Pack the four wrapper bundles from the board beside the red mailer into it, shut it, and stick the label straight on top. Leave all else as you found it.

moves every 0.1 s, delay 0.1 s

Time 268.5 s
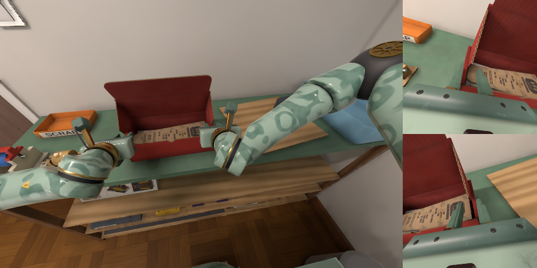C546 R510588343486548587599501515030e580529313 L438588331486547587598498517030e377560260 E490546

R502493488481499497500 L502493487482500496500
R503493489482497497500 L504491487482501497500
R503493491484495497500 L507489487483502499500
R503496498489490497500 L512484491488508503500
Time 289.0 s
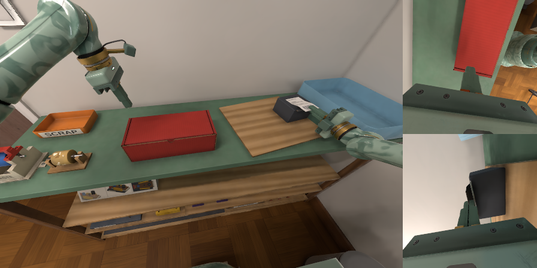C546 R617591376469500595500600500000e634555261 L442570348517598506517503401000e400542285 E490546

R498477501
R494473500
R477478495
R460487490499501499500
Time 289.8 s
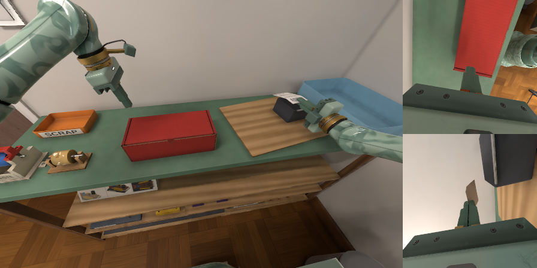C546 R596580372471501596500600499000e636547259 L442570348517598506517503401000e400542285 E490546

R446501486499502499500
R446500486499502499500
R446498486498501499500
R446498486498501499500e486527520
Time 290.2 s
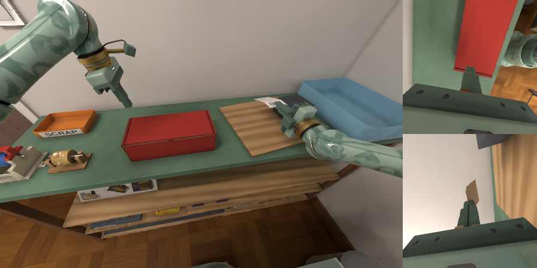C546 R570580365474504596500600496000e634556262 L442570348517598506517503401000e400542285 E490546

R445497486499501499500
R445497486499501499500
R446497485498501499500
R446498485498501499500
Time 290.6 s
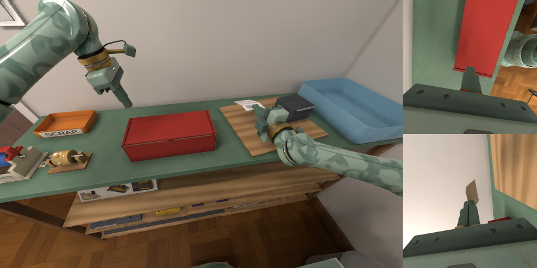C546 R547580359476507597501600493000e626569272 L442570348517598506517503401000e400542285 E490546

R446499485499502500500
R446498486499502500500
R446498486
R446499486499501499500e443525523
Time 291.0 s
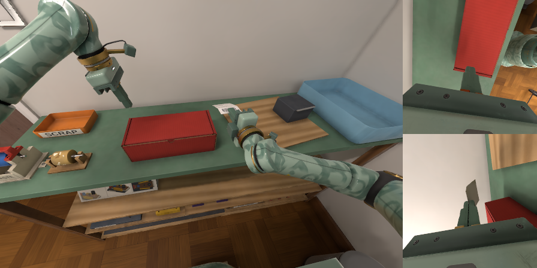C546 R524579353478509597501600491000e608585284 L442570348517598506517503401000e400542285 E490546

R446500485498502499500e439522520
R445499485e437519515
R445499485498502500500e437515509
R446499485e438511505
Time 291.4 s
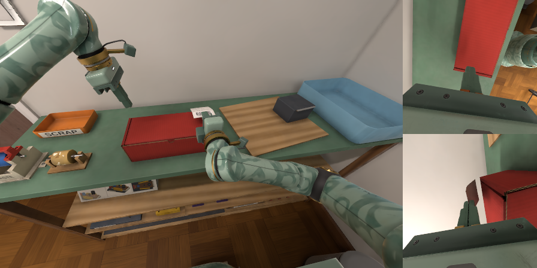C546 R501579347481511597502599489000e583595292 L442570348517598506517503401000e400542285 E490546

R448498485499501500500e441507501
R451499487499501500500e446504498
R461498489499501500500e457500497
R473498491
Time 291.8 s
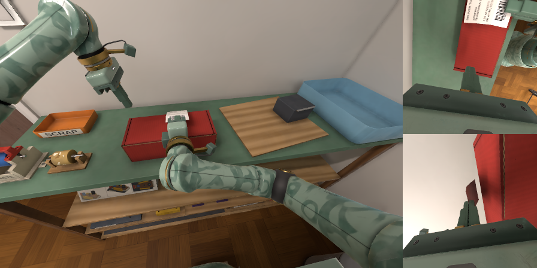C546 R479579342483513598502599487000e557598293 L442570348517598506517503401000e400542285 E490546

R486499495
hold
hold
hold
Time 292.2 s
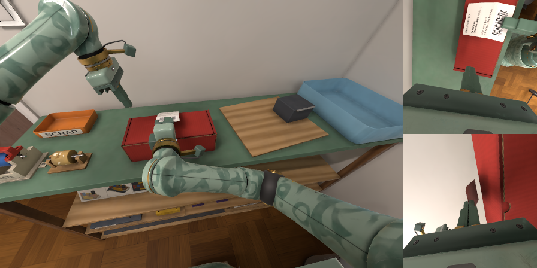C546 R474578341484513598502599487000e549598292 L442570348517598506517503401000e400542285 E490546

hold
hold
R501500500
hold
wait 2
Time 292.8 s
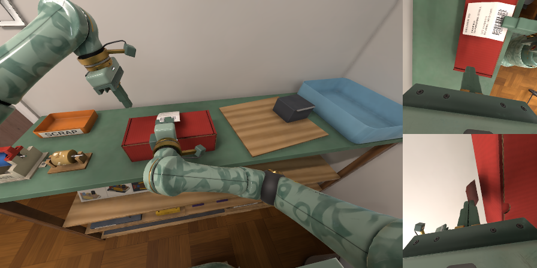C546 R474579341483513598502599487000e550598292 L442570348517598506517503401000e400542285 E490546

R499505500499504499500 L513502503
R498510499499507499500 L527504508
R499512498500507500500 L536507511
R500510498500505500500 L541507512
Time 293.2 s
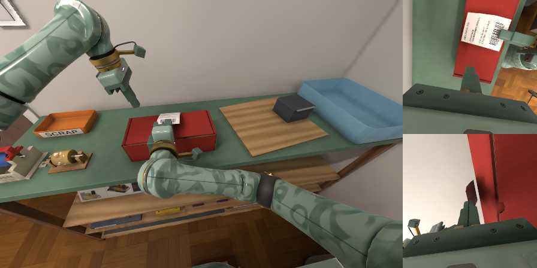C546 R474581341488515598502599486000e547599291 L447571350517598506517503401000e404542288 E490546

R501509497499503500500 L543508512500500500500
R501509496498501500500 L542509512
R501509496498500500500 L537513510
R500507496498500500500 L529518508
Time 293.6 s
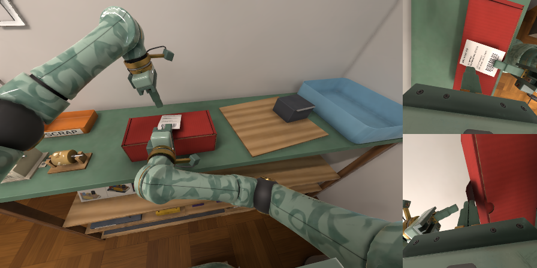C546 R474585340493516599501599484000e545601288 L464575355517598505517502401000e419543294 E490546

R500504497 L517522505
L507525502e506519500
L502524500
L501521499
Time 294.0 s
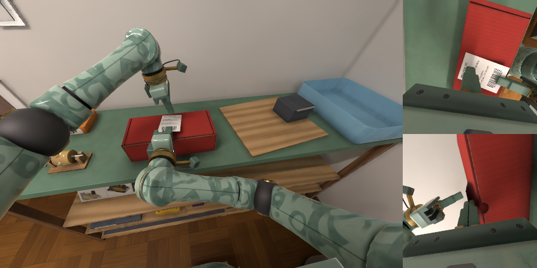C546 R474587339493517598501598483000e545602287 L473584358517598506517503401000e426548295 E490546

L500516499
R500499500500500500514 L499511500
R500496500 L500505500
R500494498 L500505500
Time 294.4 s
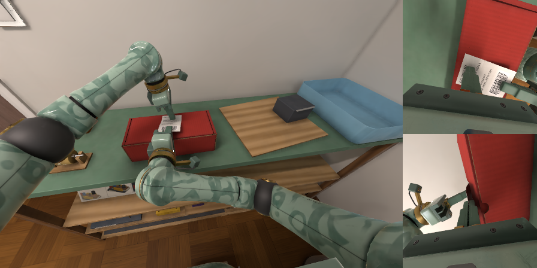C546 R474587339493517598501598483013e545602288 L473591358517598506517503401000e426553295 E490546

R501495491
R503496483 L500503500
R504495477e499508491 L500496500
R504494477 L500487497499500500528
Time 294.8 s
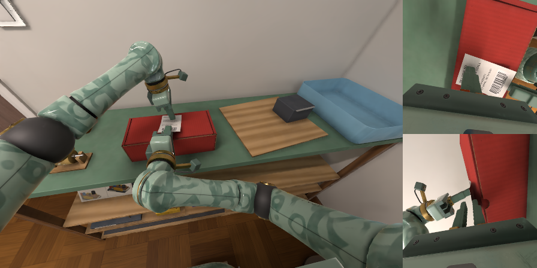C546 R474586336493518598501598483014e544603286 L473591358517598506517503401000e426553295 E490546

R504493477 L502484487
R504493480 L504489476
R502495488 L505495471
L505500472500500500500
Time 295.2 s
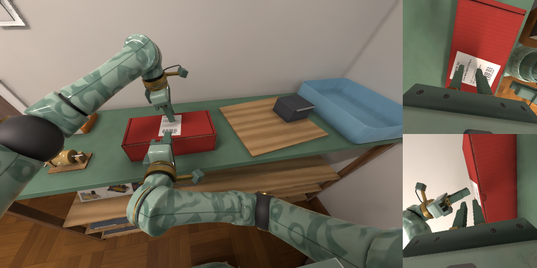C546 R476583326493518598501598482014e543606280 L474586353517598505517503401028e422551294 E490546

L504507479
L502514488
L501515495
L500512498
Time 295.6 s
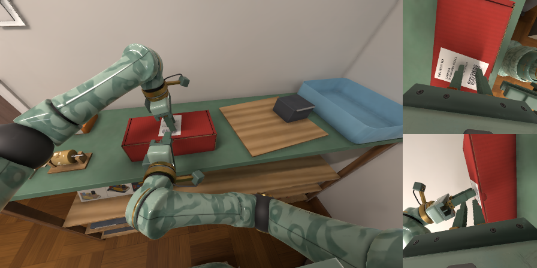C546 R476582325493518598501598482014e543607279 L475590344517598506517503402028e416554292 E490546

L500507499
hold
hold
L500507499
